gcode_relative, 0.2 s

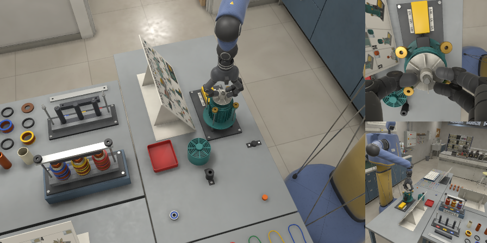R 632 -345 210, -3 0 -100, -99 16 3, 28, tips 0 -26 159, 15 25 160, -15 24 160. Base. Camera 1033 484 1357, -15 -54 -83, -96 27 0

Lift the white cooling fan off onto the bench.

G91 G1 X-0.5 Y0.0 Z0.4 A0.0 B0.0 C0.0 S18.8
M100 (thumb) 0.0 4.7 0.5
M100 (index) 0.0 -4.9 0.5
M100 (middle) 0.0 -4.9 0.5
